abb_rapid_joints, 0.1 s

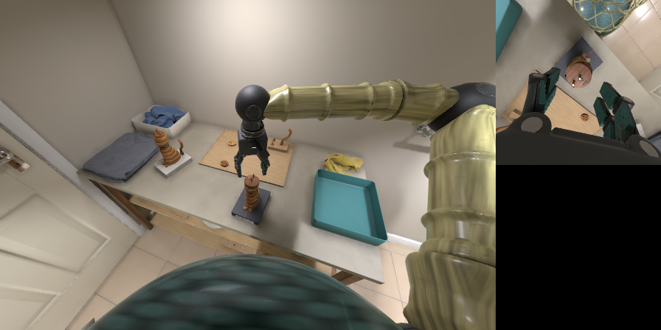R joints 104 31 90 127 104 89 -95, 512 20 237, 1 0 -100, -18 98 0, 71. Torso joints 607. Base. Head 4 46. Camera 129 5 656, 69 5 -72, 7 -100 0
MoveAbsJ [104.0,31.4,90.4,126.6,103.9,89.0,-95.3], vmax, fine, tool0;
g_MoveTo 71.2;
Set_torso [607.4];
Set_base [0.0,0.0,0.0];
Set_head [4.0,46.5];

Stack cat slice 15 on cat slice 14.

MoveAbsJ [104.8,29.5,90.9,120.0,105.4,90.6,-97.2], vmax, fine, tool0;
Set_base [-0.1,0.0,0.0];
